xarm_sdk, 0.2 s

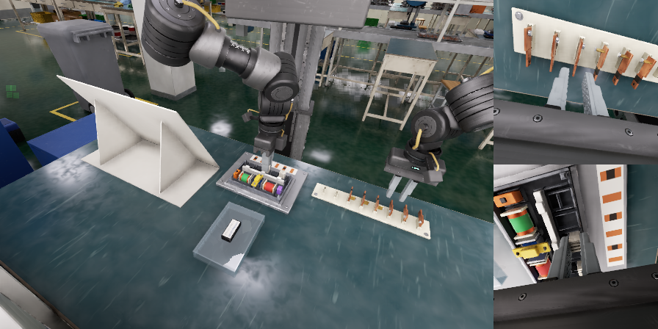R 272 3 47, 0 0 -100, -98 20 0, 13. L 295 357 59, 0 0 -100, -20 -98 0, 20. Base. Camera 837 92 502, -75 -20 -62, -29 96 3
right.set_servo_cartesian([271.6, 3.4, 46.8, 180.0, 0.1, -101.4])
right.set_gripper_position(104)
left.set_servo_cartesian([295.3, 357.2, 59.1, -179.8, 0.1, -11.3])
left.set_gripper_position(155)
base.move(0.0, 0.0, 0.0)

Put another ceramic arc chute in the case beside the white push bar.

right.set_servo_cartesian([271.7, 3.6, 41.6, 179.9, 0.1, -101.4])
right.set_gripper_position(4)
base.move(0.1, 0.0, 0.0)
